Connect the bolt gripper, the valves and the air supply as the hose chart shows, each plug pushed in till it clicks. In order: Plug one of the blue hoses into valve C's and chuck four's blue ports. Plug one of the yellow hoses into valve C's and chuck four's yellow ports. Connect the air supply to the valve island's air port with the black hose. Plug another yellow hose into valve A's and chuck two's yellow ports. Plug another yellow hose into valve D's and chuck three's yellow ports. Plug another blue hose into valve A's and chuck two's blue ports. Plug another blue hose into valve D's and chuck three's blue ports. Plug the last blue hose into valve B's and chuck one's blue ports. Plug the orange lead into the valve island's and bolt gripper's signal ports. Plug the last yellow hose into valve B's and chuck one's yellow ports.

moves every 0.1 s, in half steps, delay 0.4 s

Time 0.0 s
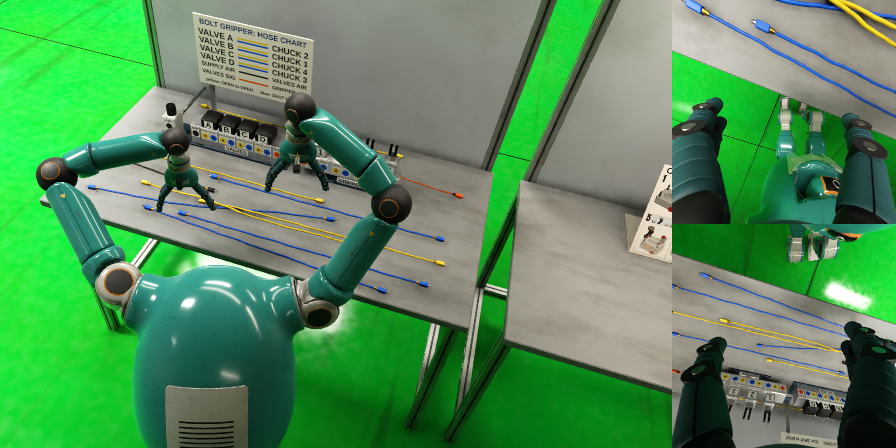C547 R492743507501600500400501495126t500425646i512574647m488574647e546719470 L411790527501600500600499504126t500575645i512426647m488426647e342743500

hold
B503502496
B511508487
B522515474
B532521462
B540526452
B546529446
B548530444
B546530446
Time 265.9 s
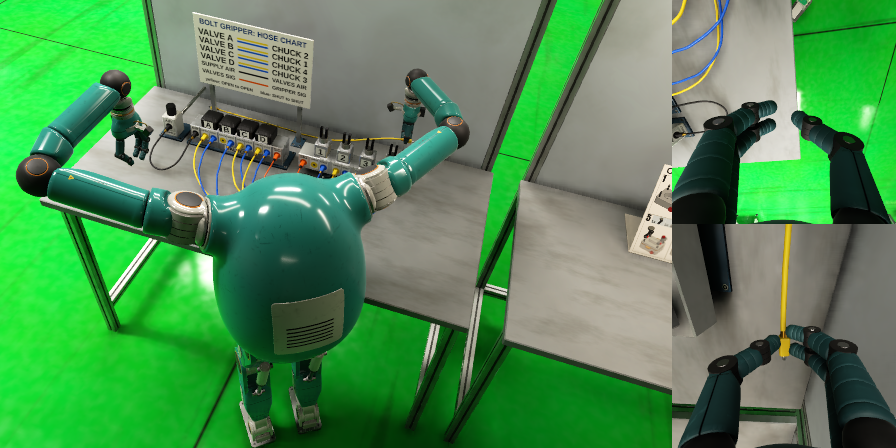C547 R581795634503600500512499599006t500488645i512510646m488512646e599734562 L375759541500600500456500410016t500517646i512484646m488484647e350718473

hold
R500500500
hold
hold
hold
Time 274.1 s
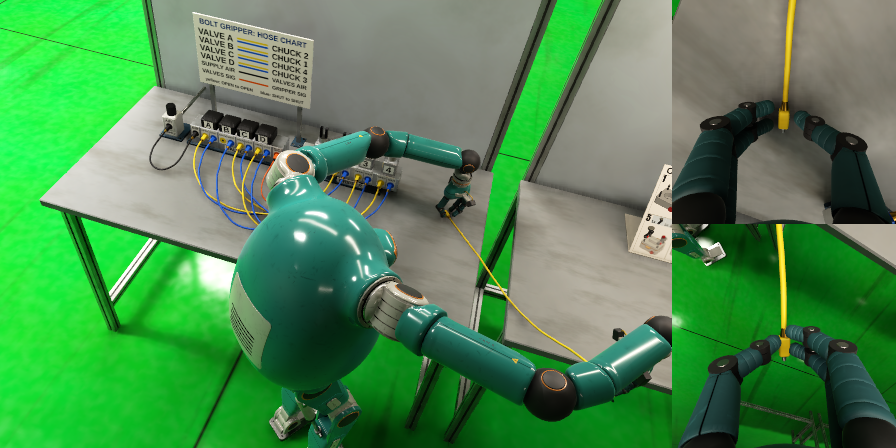C547 R679785398500600500598500520005t500488644i512509646m488512646e613728363 L616823571497600506410500457022t500520646i512481646m488481647e544752568

hold
Lt500494500i500504500
Lt500494500i500504500m500506500
Lt500495500i500504500m500506500
Lt500500499i500504500m500501499
Lt500500499i500505500m500500499
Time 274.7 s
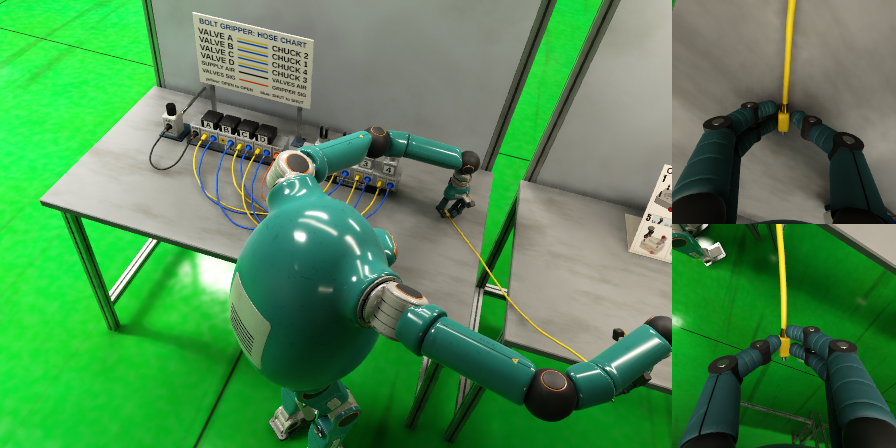C547 R679785398500600500598500520005t500488644i512509646m488512646e613728363 L616823571497600506409500458014t500516646i512484646m488485647e544752567

L500502500t500495498i500502499m500506498
Lt500486495i500506497m500512496
Lt500479490i500512494m500517493
Lt500477489i500515493m500519492
hold
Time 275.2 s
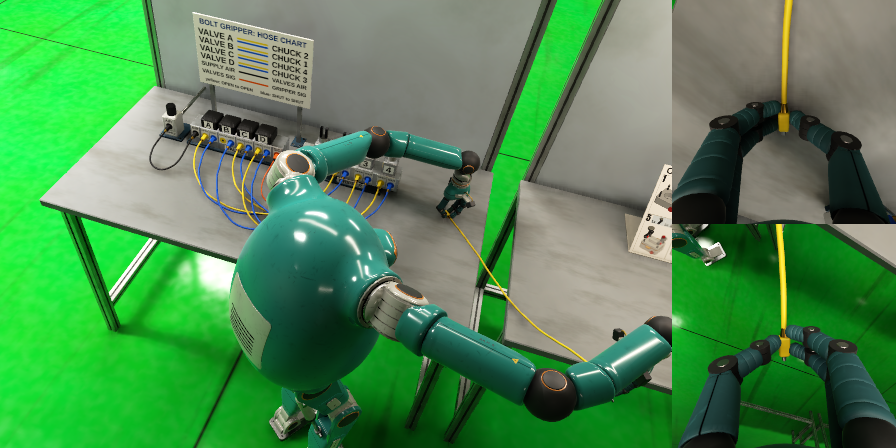C547 R679785398499600500598500520005t500488644i512509646m488512646e613728363 L616823571497600506409500458010t500514646i512489647m488487647e544752567

hold
hold
hold
hold
hold
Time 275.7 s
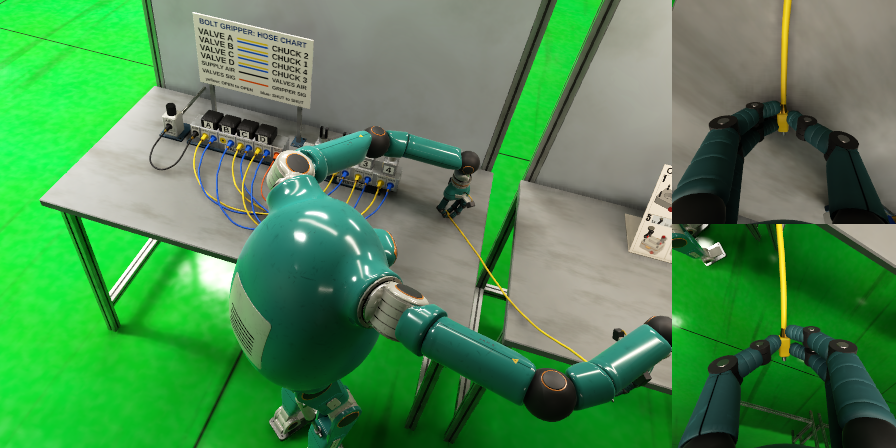C547 R679785398500600500598500520005t500488644i512509646m488512646e613728363 L616823570497600506409500458006t500511645i512489646m488488647e544752568

hold
R496486507499496498500 L499490498502504501500
R490470515499490496500 L497478497504508501500
R485458527496480495500 L497464497506516498500
R478456538494470493500 L496456499507522496500
R472454548493464492500 L496452501507526496500
R468456553495464491500 L494448502508528498500
R465464560495466491500 L492446500508528498500
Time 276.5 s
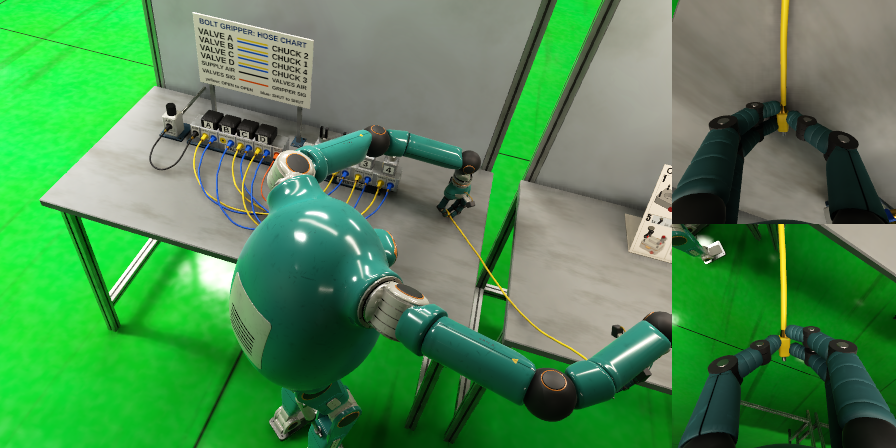C547 R678780400502600499597499525005t500488644i512509646m488512646e612726362 L616820570497600508408501461006t500511645i512489646m488487647e543749569

R465470564493466492500 L491446498508526498500
R463476565494464493500 L492448500508526498500
R463478567496464493500 L492448500507528496500e480464516
R463484567495466491500 L489448499507528496500
R461484568493466492500 L487446498508526498500
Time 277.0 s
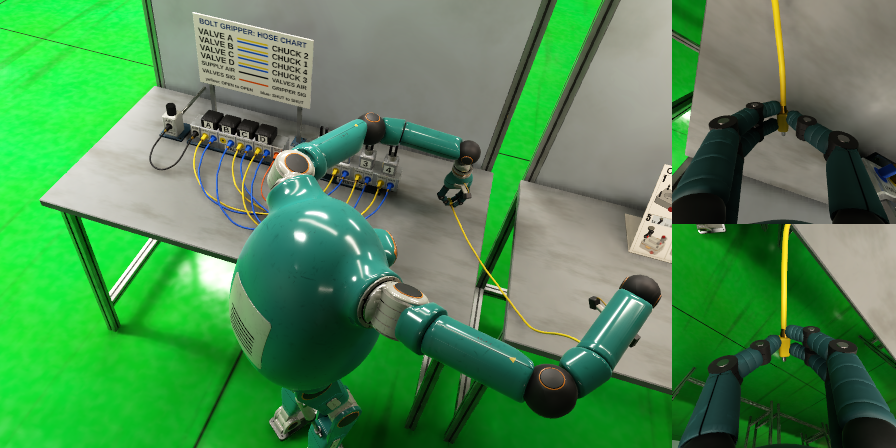C547 R671770412510599496585493552005t500489644i512509646m488512646e612724362 L615807570503599514402505483006t500511645i512489646m488487647e539743573

R461488568494464493500 L485448498508526498500
R463490567496464493500 L485448500509526495500
R461492568495466491500e519498530 L484450501509526495500
R459492568495466491500e521496538 L481450499508528498500
R461494568493464492500e525504543 L479450500508528498500
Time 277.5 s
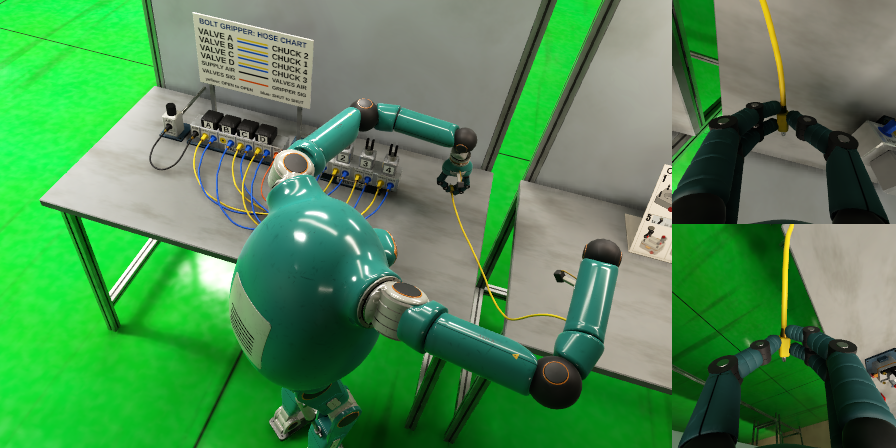C547 R659764431521598495561491579005t500489644i512509646m488512646e617725369 L612792570511597521401509511006t500511645i512489646m488487647e532733578

R463496567493464492500 L475452499508526498500
R462496569495466491500 L473454500508526498500
R461496568495466491500e520496548 L468456499508526498500
R461496568495464491500e515482552 L465460500508526498500
R462496569495464491500e516486556 L460462499507528496500
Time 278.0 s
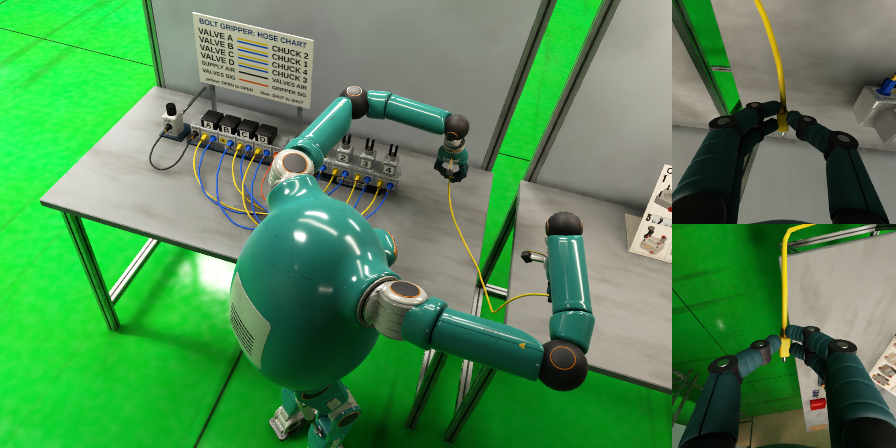C547 R650762448529596498534491594005t500489644i512509646m488512646e622725377 L608779570519595524407510534006t500511645i512489646m488487647e526727582

R460498570493464492500e515490558 L456468500509528495500e444478516
R461500568494466493500e510482557 L452474501510526497500
R461496568495466491500e506480557 L452474499508526498500
R461500568495464491500 L448486499506526498500
R461498568495464491500 L448488499507526496500
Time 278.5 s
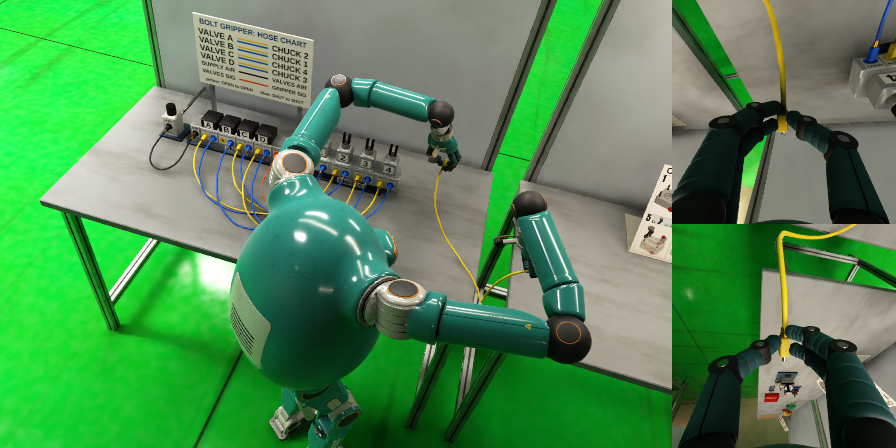C547 R640761466537593504501495600005t500489644i512509646m488512646e627723391 L599768570529592525418510557006t500511645i512489646m488487647e515722586

R463500567495466491500 L448492501508528498500
R465500560495466491500 L452494501508528498500
R471500552495466491500 L456498500508526498500
R478500540496472495500 L466500499505520496500
R485500527497482497500 L479500500503514497500
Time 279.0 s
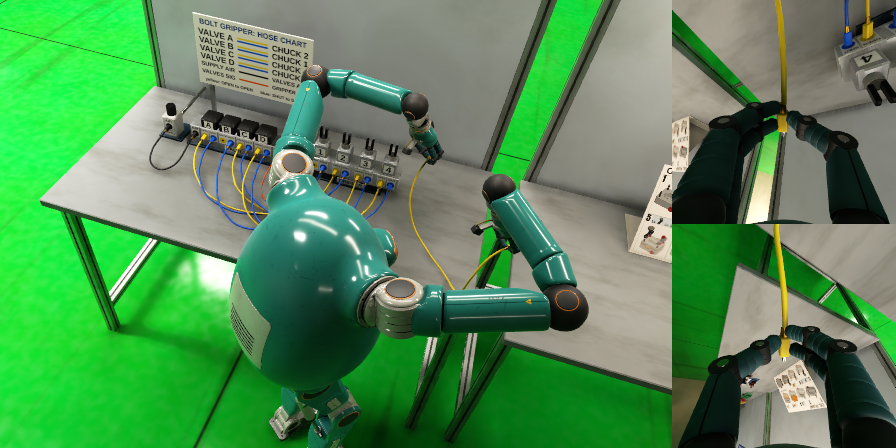C547 R629760484542590512469502595005t500489644i512509646m488512646e629721407 L586762570538589524435507576006t500511645i512489646m488487647e498718589

R493500512499490498500 L490500501
hold
R500500500500500500500 L500500500501500502500
R500500500
L500500500500500500500
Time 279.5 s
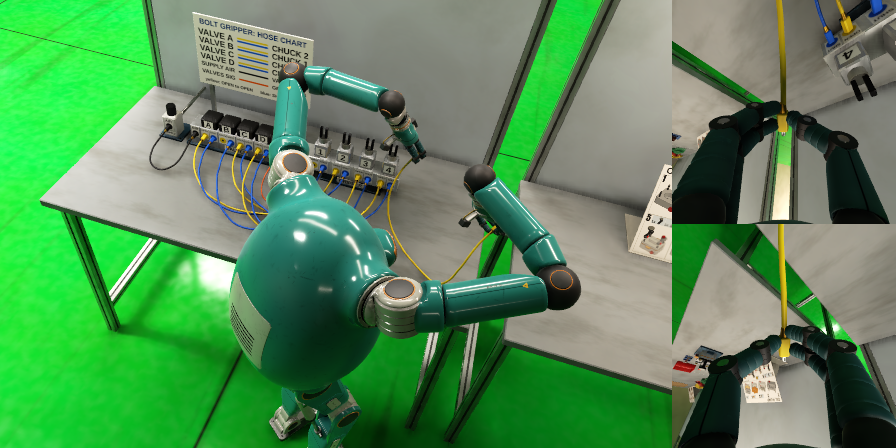C547 R621760497544587520445509583005t500489644i512509646m488512646e629721419 L576761569545587521453503588006t500511645i512489646m488487647e482718590

hold
hold
hold
hold
B499503504
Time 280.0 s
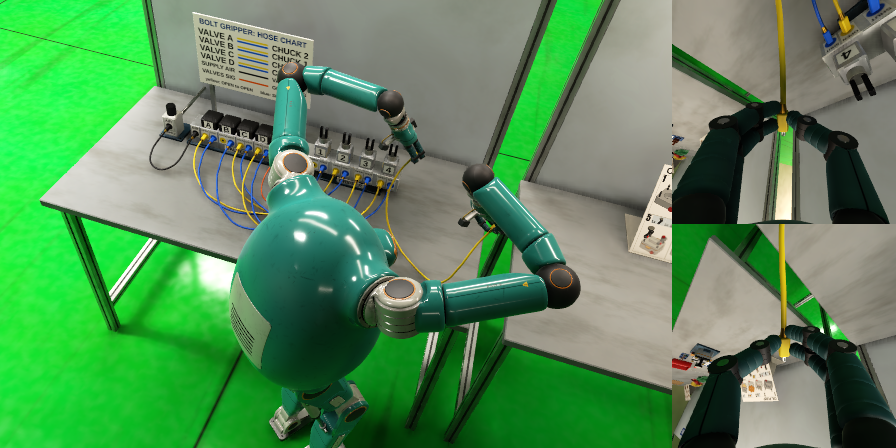C547 R621760498544587521444509582005t500489644i512509646m488512646e629721419 L576761570545587521453503588006t500511645i512489646m488487647e482717590

B497507509
B495511515
B493515520
B491519526
B489522530
B487525535
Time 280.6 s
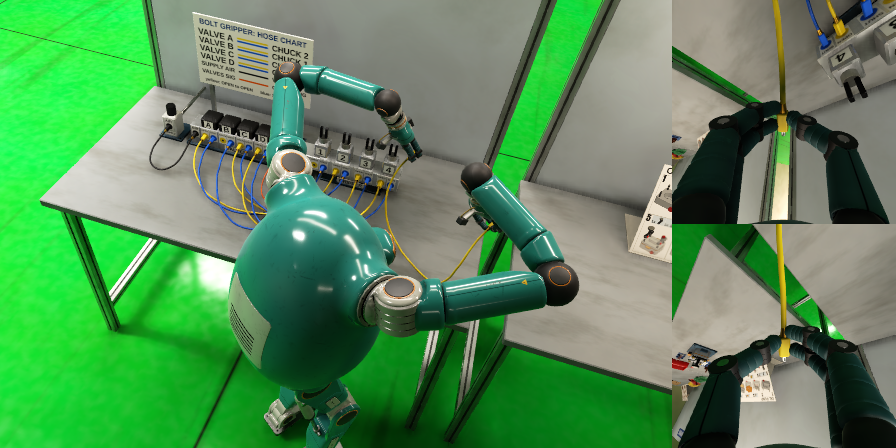C547 R619760500543587522443508582005t500489644i512509646m488512646e629721421 L572761572544587522452503587006t500511645i512489646m488487647e480718590

B485529539
B484531543
B483533545
B482535548
B481537550
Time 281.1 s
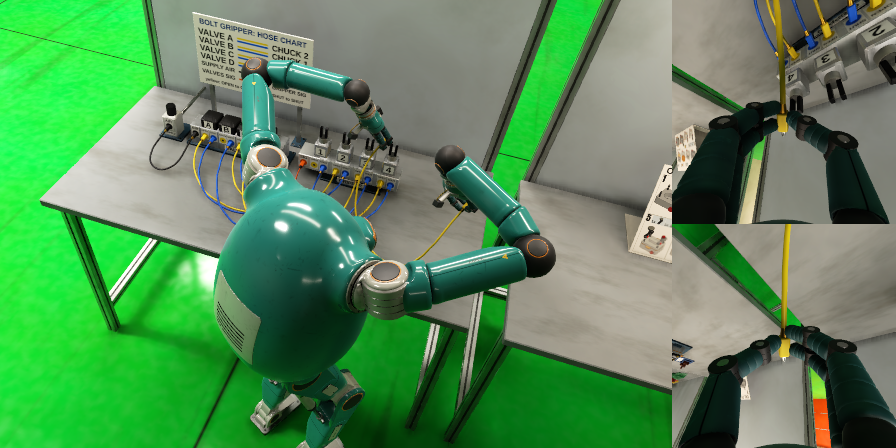C547 R603760518541587526434508575005t500489644i512509646m488512646e621721439 L548761584542587527442503582006t500511645i512489646m488487647e456717592

B481537552
B481537552
B481538552
B480538551
B481536550
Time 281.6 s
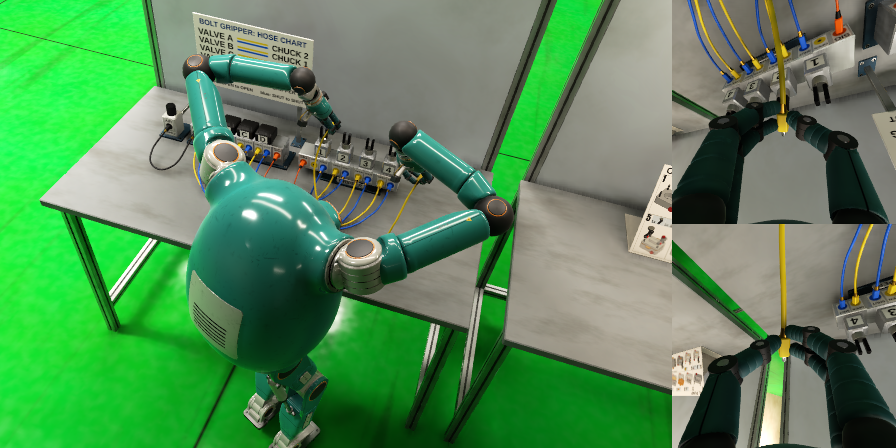C547 R572760543536587533422509562005t500489644i512509646m488512646e605721468 L506761598537587534429503570006t500510645i512489646m488487647e416717590

B482535549
B483533546
B484531543
B486529539
B487526536
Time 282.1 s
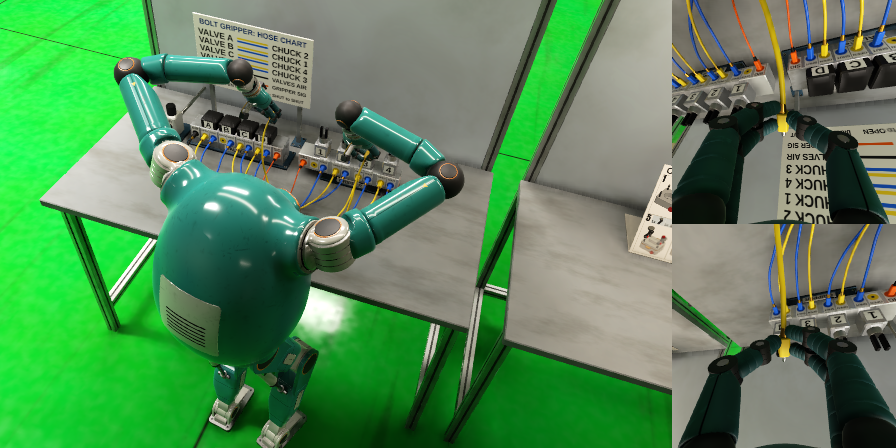C547 R534760563529587539412509546005t500489644i512509646m488512646e581721496 L459761605530587540417503555006t500510645i512489646m488487647e372718579

B489523531
B491519526
B493515521
B494511516
B496507510
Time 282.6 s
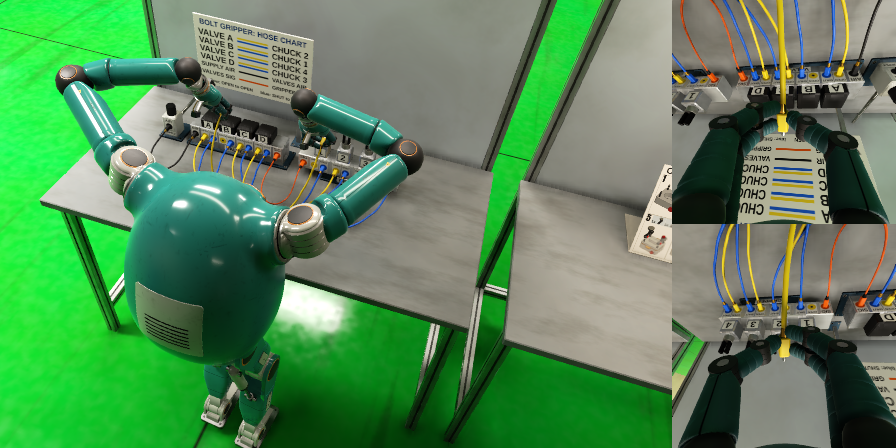C547 R502760574523587543406509532005t500489644i512509646m488512646e558721515 L422761604523587544409503542006t500510645i512489646m488487647e338717565

L502498499
hold
hold
hold
hold
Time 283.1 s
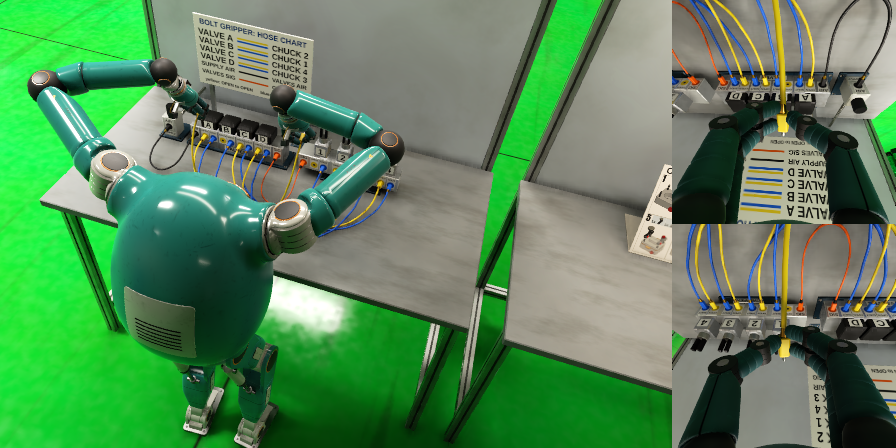C547 R489760576520587545404509526005t500489644i512509646m488512646e547721522 L407761601520587545407503536006t500510645i512489646m488487647e324718556

hold
hold
hold
hold
hold
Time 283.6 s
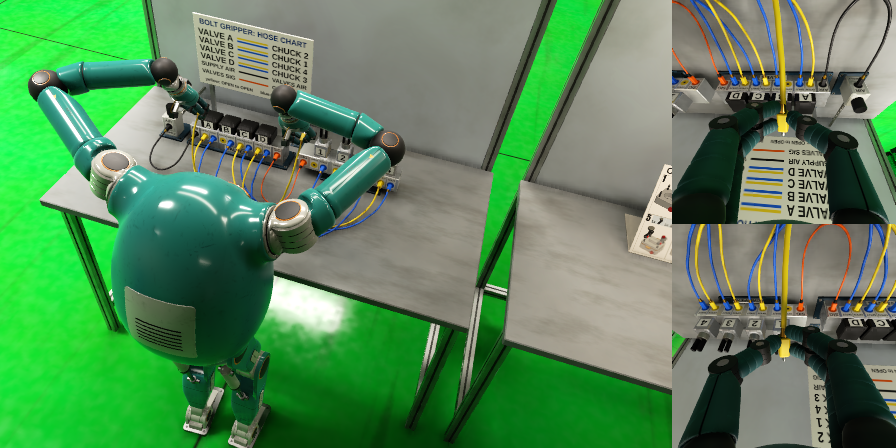C547 R489760577520587545404508526005t500489644i512509646m488512646e547721522 L408761601520587545407503536006t500510645i512489646m488487647e324717556

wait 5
R501522502496500501500 L501522502496500501500
R502548506492500502500 L502546506492500502500
R506570515487500504500 L506570515487500504500
R510578526483500505500 L512580526481500506500
R515588537479500506500 L515588537479500506500
R518592547478500509500 L518592547479500506500
R519594551478500509500 L520592553479500506500
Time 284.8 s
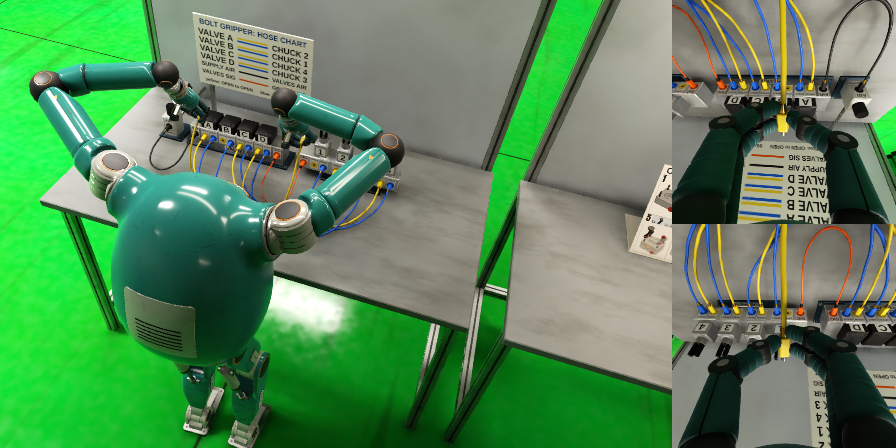C547 R490765577519589542404509526005t500489644i512509646m488512646e547723523 L408766602520588543407503536006t500510645i512489646m488487648e324719557

R519592551479500506500 L518590553477500507500e557542540
R518586547479500506500 L516586547477500507500e558538535
R514576540479500508500 L514576540479500506500
R511564530481500508500 L511564530483500505500
R507546523487498504500 L507546523487500504500
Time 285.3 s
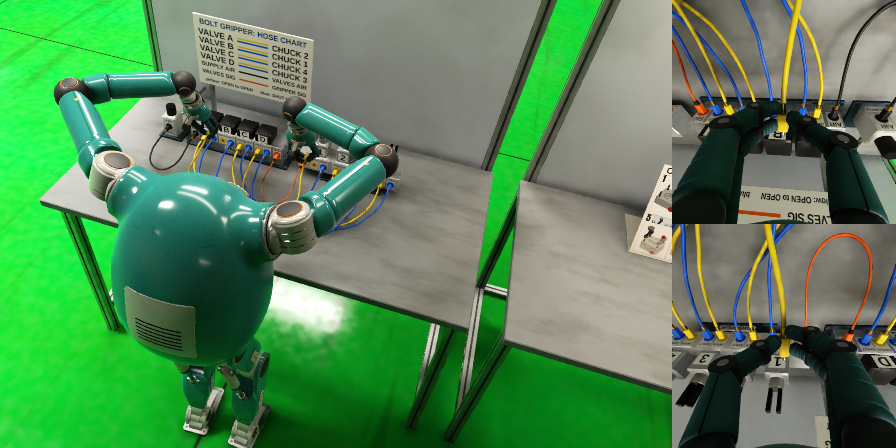C547 R494791588513597522403508524005t500489644i512509646m488512646e543739528 L412792613514596523407505536006t500510645i512489646m488487648e338733570

R504530513490498503500 L504530513491500505500
R502516506 L502516508495500504500
R501506502 L501506504
hold
hold
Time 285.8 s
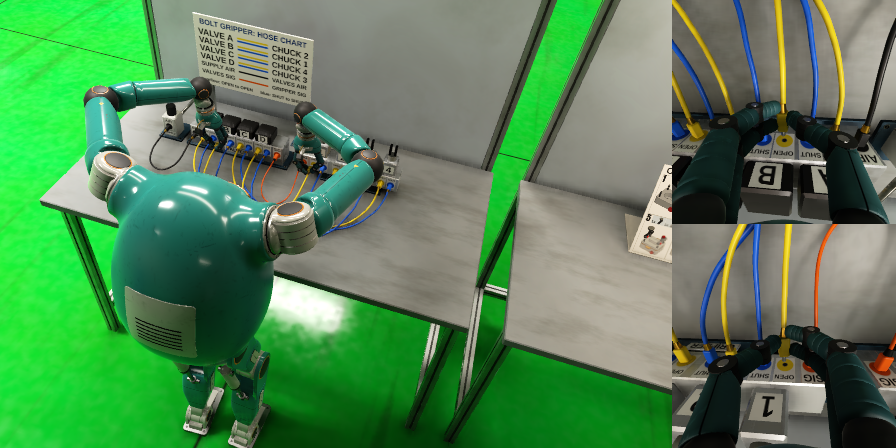C547 R496808596509599505403507523005t500489644i512509646m488512646e536747533 L415809621510599506406507535006t500510645i512489646m488487648e348740575

hold
hold
hold
hold
R502500501
hold
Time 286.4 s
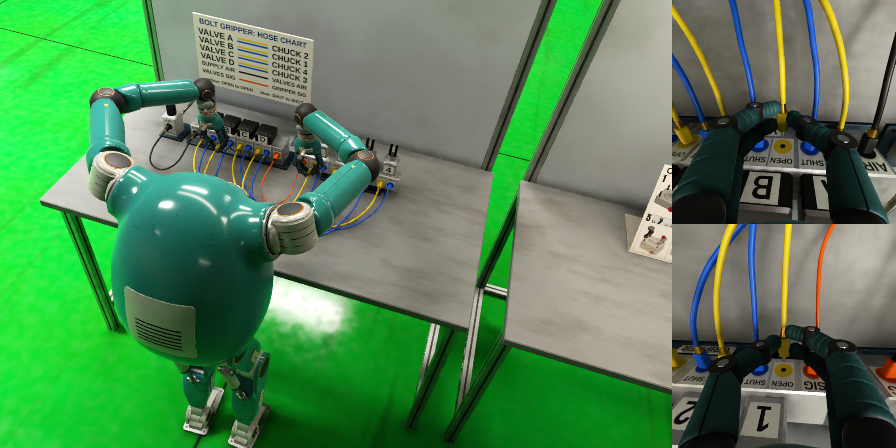C547 R497810597508600504403507522005t500489644i512509646m488512646e535748534 L415811622508600503406506535006t500510645i512489646m488487648e351742576

R500500500
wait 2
R503502512485500504500 L504500507498500501500
R506502521473500508500 L506500515496500501500
R505500524478500509500 L508500519
R504500520489500505500 L508500519
R504500515 L506500515
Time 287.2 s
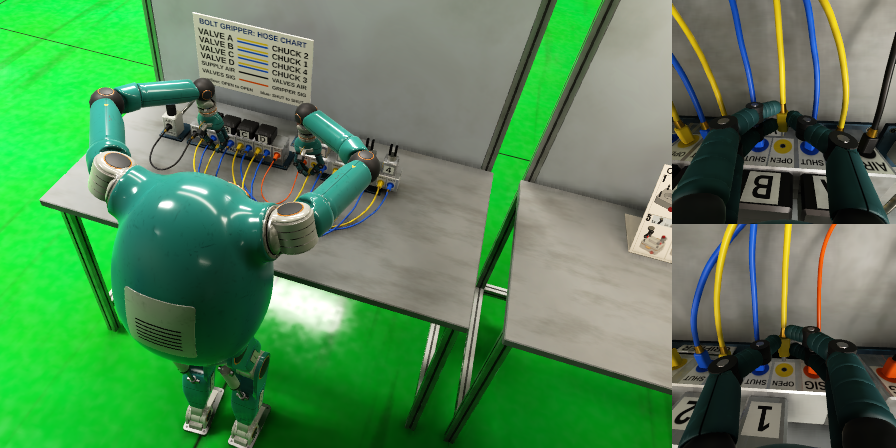C547 R497810597508600502403507522005t500489644i512509646m488512646e535748534 L415811622508600503406506534006t500510645i512489646m488487648e351742576

R503500512 L505500511
R503500512 L503500512
R503500512501500498500 L504500513502500499500
R504498515504500499500 L505502517504500499500
R505500517504500499500 L506502519
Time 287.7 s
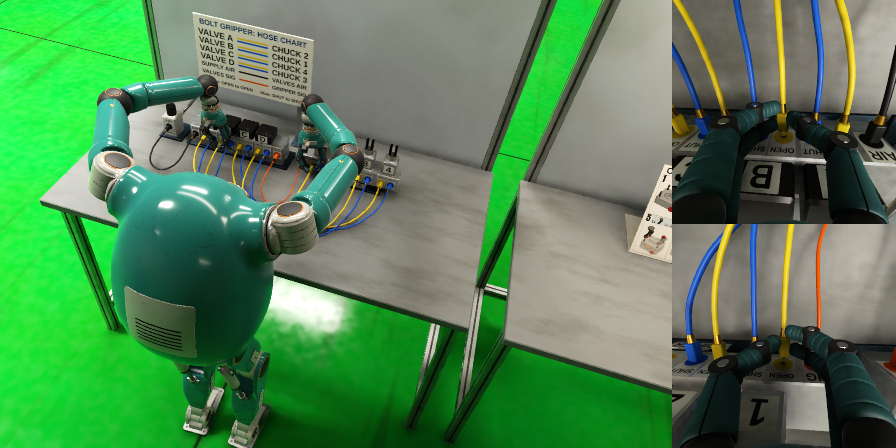C547 R498810602503599488402506521005t500489644i512509646m488512646e524748540 L417811626508600502406507534005t500510645i512489646m488487648e355743577

R506500521504500499500 L506502521504500499500
R507500523504500499500 L507502523
L507502523504498499500
R507502517 L506502519504498499500
R505502511 L503502510502500499500
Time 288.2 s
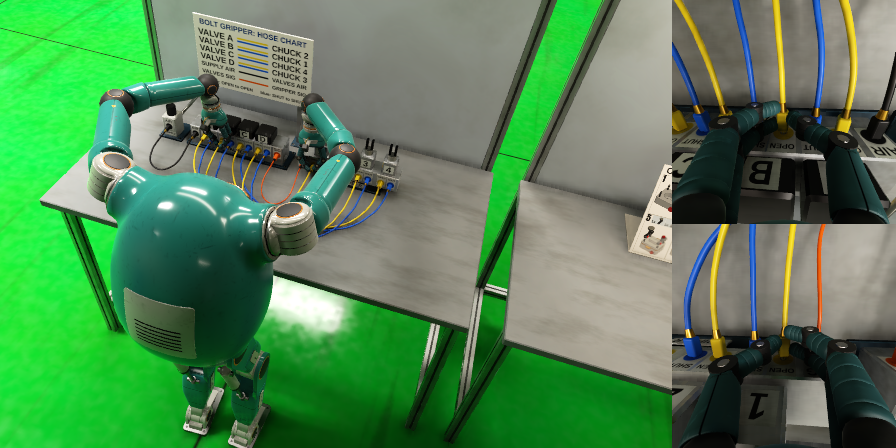C547 R498810604504599489402506521004t500489644i512508645m488512647e521748541 L417811628508600502407507535005t500510645i512488646m488487648e357743578

R502502501500500500500 L502500506498500501500
R501500498496500501500 L501500502
R499500496 L499500498498498501500
hold
R499500496 L499500498498500501500
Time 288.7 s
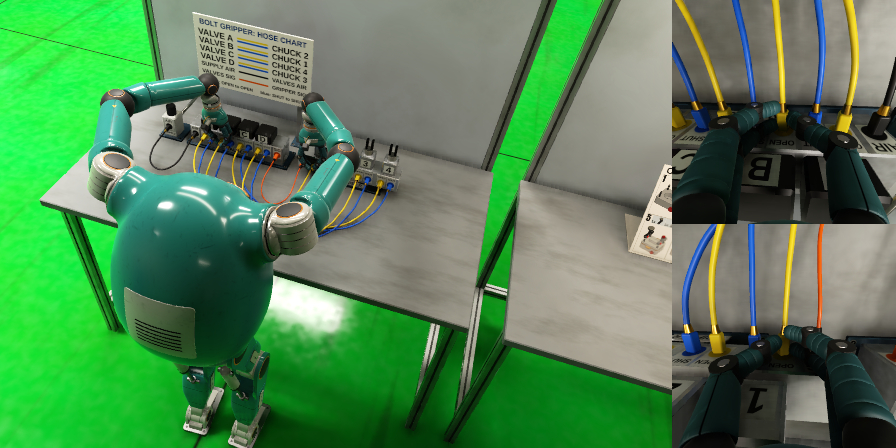C547 R499810605504599490402506521004t500489644i512508645m488512647e521748541 L417811629508600503407506535006t500510645i512489646m488487648e358743578

hold
R499500496498500501500
hold
hold
R499500498t500514494i500490496m500487495 L500500500t500481490
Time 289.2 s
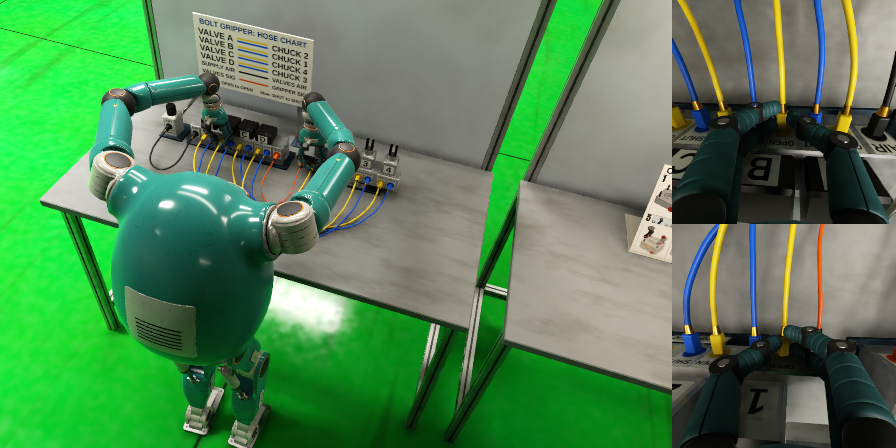C547 R499810605504599488402506521003t500489644i512507645m488513647e522748541 L417811629507600501406507534006t500510645i512489646m488487648e358743578

R500498500t500505498i500497499m500495499 L501500502t500486493i500510495m500514493
Rt500499500i500501500m500501500 L501498502t500498498i500502499m500505497
R499494498t500498500i500502500m500502500 L500494500t500506501i500496501m500498499
R496480493t500497500i500504500m500503499e513482496 L498480492t500507501i500496501m500497500
R493462483e524476491 L492462481t500506501i500495501m500497500
R489448470504500501500t500498500i500504500e541474482 L488450466501500502500t500503500i500498500
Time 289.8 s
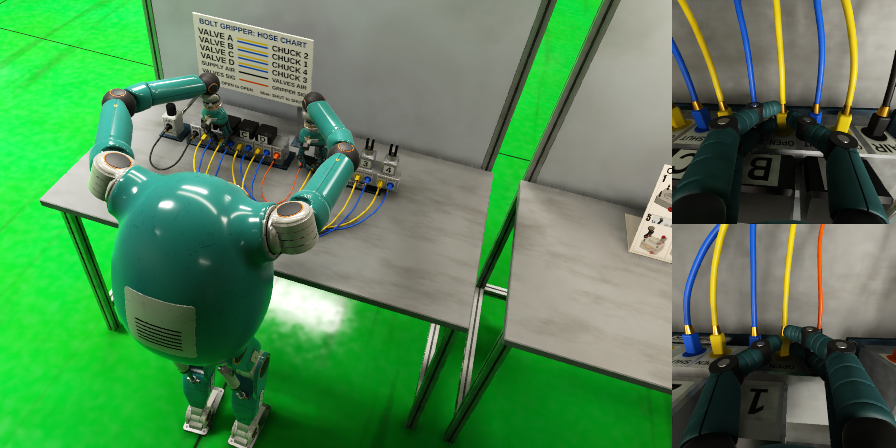C547 R499810605504599488402506521004t500489645i512507645m488513647e521748541 L417811629507600501406507534006t500511645i512489646m488487648e358743578

R485440456505500503500t500498500i500504501 L485442454499500502500t500501500
R484438444505500503500t500498501i500504501m500499500 L484438444499500502500t500499500e461456486
R482440437504502501500t500498501m500499500 L482438439499500504500m500500499
R480440433504502501500i500502501 L480438433
R480438431505500503500 L480438431497500503500
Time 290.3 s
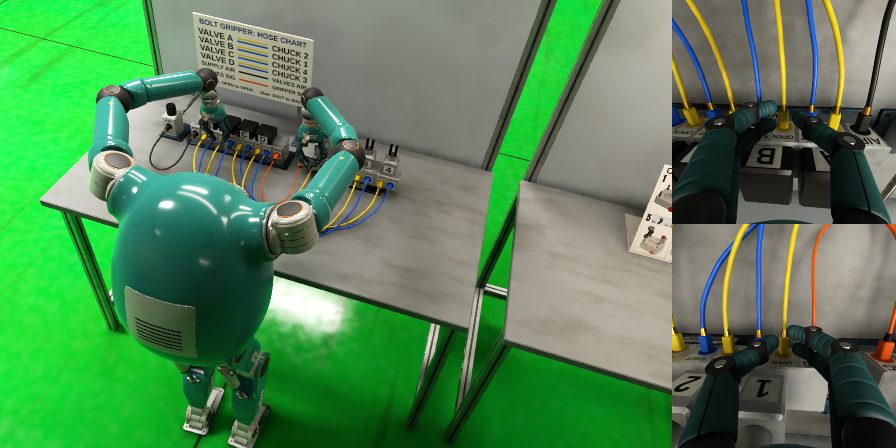C547 R497801600503599490402505521012t500486645i512512645m488517647e529742538 L416802624507600501406506534017t500518646i512484647m488484647e352737576

R478446425505500503500 L479446427497500505500
R478458423502500501500e534476467 L480458425
R480486431502500501500 L482484430499500502500
R484512446505500503500 L484510446497500503500
R491532469 L491530469497500503500
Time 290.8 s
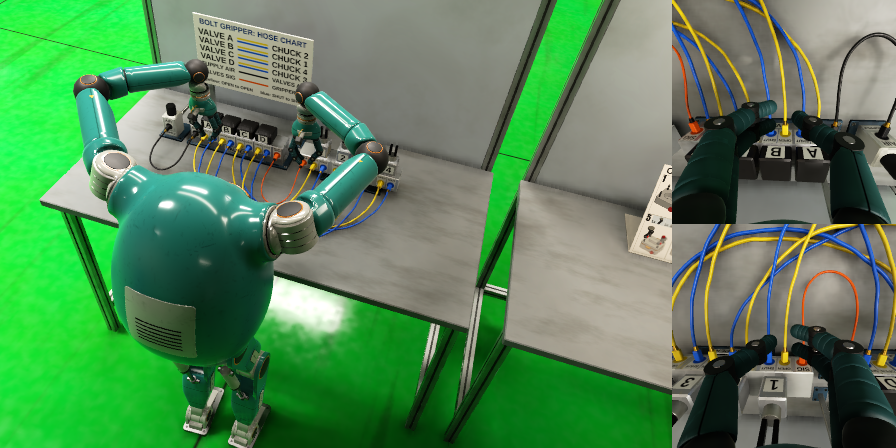C547 R493787584502600495402503522015t500484646i512515647m488516647e540737531 L411787608504600501406503534016t500517646i512484647m488484646e343729572

R497528488 L497530488499500502500
R499518498500500500500 L499520498
hold
hold
hold
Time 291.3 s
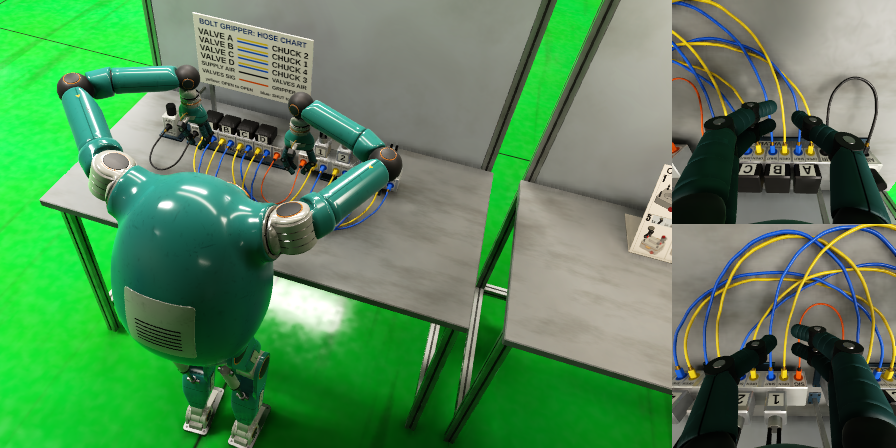C547 R488785568500600499402500522015t500483646i512516647m488516647e548736524 L407785593501600500406501534016t500517646i512484647m488484646e336726568

hold
R505506517
R511510536500502500500
R516516554
R519520565499504498500
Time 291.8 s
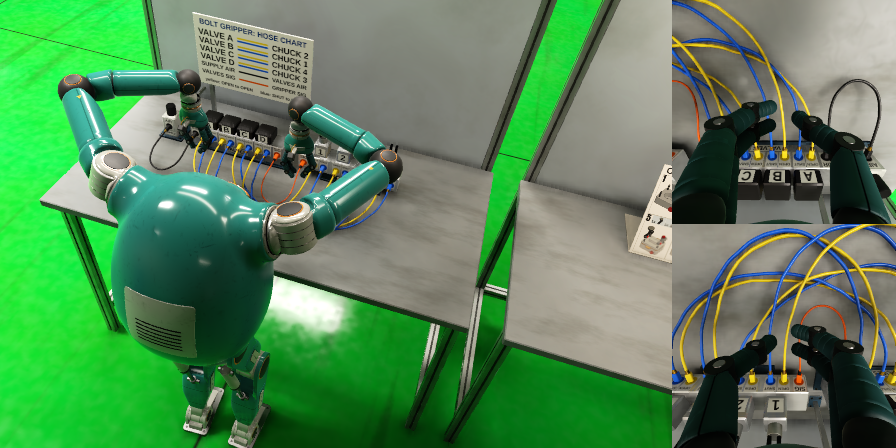C547 R488787568500600500402500522015t500483646i512516647m488516647e548737524 L407787592500600500406500534016t500517646i512484647m488484646e336727568

R522528575501504498500
R522534577501504498500
R524542574501506498500
R520548569501506498500
R515554552
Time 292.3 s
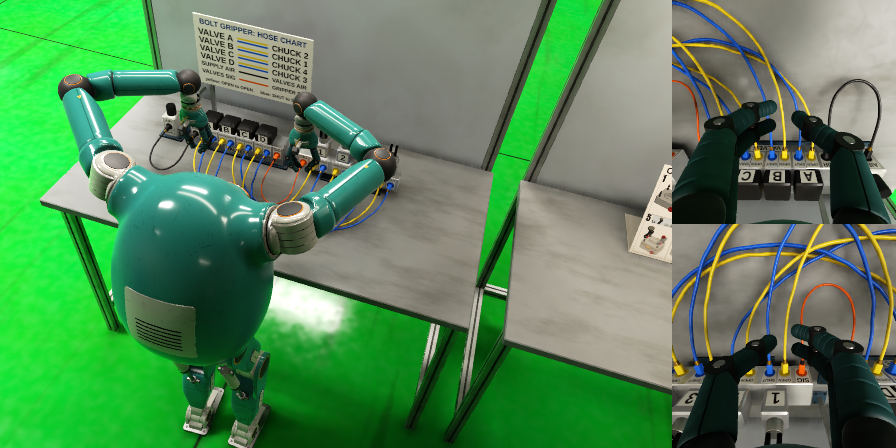C547 R492791581501600499403501524015t500483646i512516647m488516647e544739527 L407787592500600500406500534016t500517646i512484647m488484646e336727568

R509554531501502498500
R506548513e491516505
R503536503
R500524500
R500518500
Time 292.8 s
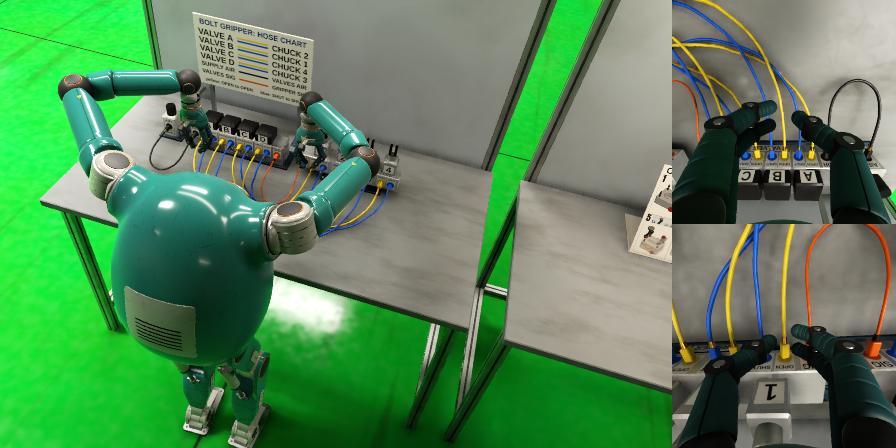C547 R497805599503600499404503528015t500483646i512516647m488516647e534746535 L407787592500600500406500534016t500517646i512484647m488484646e336727568

R500510500
R500506500
hold
hold
hold
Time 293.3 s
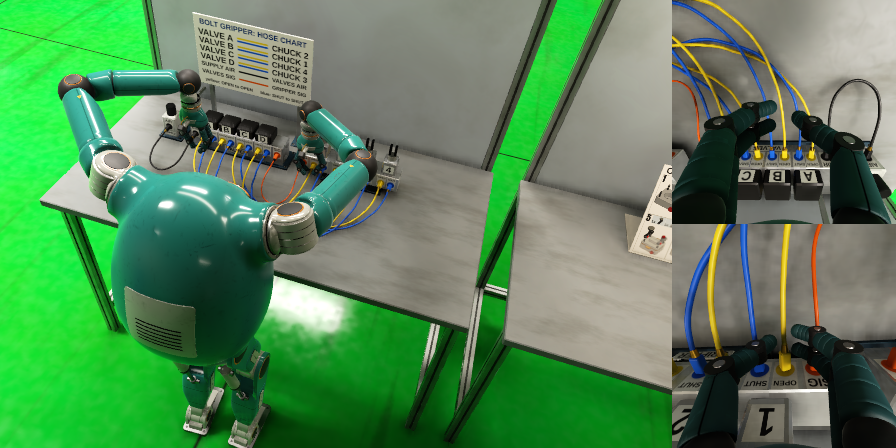C547 R497811599503600499404503528015t500483646i512516647m488516647e533748535 L407787592500600500406500534016t500517646i512484647m488484646e336727568

Rt500505500i500495500m500495500
hold
Rt500505500i500495500m500495500
Rt500505500i500494500m500495500
Rt500505500i500494500m500499500
Rt500506500i500494500
Rt500507499i500493499
